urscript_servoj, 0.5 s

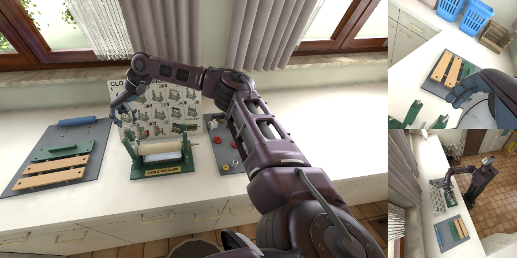R joints 93 27 -85 74 116 -66 -21, 546 2 230, -20 9 -98, 37 93 1, 35, tips 12 16 104, 20 64 105, 6 64 105, -8 34 55, -18 33 49. Torso joints 775. Base. Head -28 46. Camera 123 -38 563, 61 -33 -72, -47 -88 0
servoj([1.6222, 0.4774, -1.4853, 1.2919, 2.0239, -1.1475, -0.3724])
rq_move(143)
set_thumb([0.012, 0.016, 0.104])
set_index([0.020, 0.064, 0.105])
set_middle([0.006, 0.064, 0.105])
set_ring([-0.008, 0.034, 0.055])
set_little([-0.018, 0.033, 0.049])
set_torso([0.775])
set_base([0.000, 0.000, 0.0000])
set_head([-0.4873, 0.8031])

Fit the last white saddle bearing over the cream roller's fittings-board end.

servoj([1.6387, 0.8499, -1.5212, 1.4815, 1.9946, -1.0393, -0.1380])
rq_move(141)
set_ring([-0.009, 0.034, 0.055])
set_little([-0.017, 0.033, 0.050])
set_torso([0.774])
set_base([0.000, 0.000, 0.0001])
